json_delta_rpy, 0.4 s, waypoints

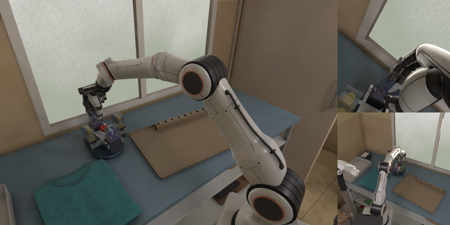R 851 -119 163, 5 -1 -100, 96 -28 5, 30, tips 21 42 176, 33 93 178, 8 93 177, -14 61 79, -31 59 72. Base. Camera 121 467 709, 42 -74 -52, -87 -50 1

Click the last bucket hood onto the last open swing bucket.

{"arm": {"position": {"x": -1.1, "y": -0.2, "z": -9.9}, "rotation": {"roll": -0.4, "pitch": -0.8, "yaw": 0.3}, "grip": 0.12, "thumb": {"thumb_x": 3.8, "thumb_y": 31.8, "thumb_z": -10.9}, "index": {"index_x": -2.1, "index_y": -16.1, "index_z": -5.2}, "middle": {"middle_x": -0.3, "middle_y": -14.3, "middle_z": -5.8}, "ring": {"ring_x": -0.4, "ring_y": -0.3, "ring_z": 0.1}, "little": {"little_x": 0.9, "little_y": -0.3, "little_z": 0.9}}, "base": {"forward": 0.5, "left": 0.1, "turn_left": 0.0}}
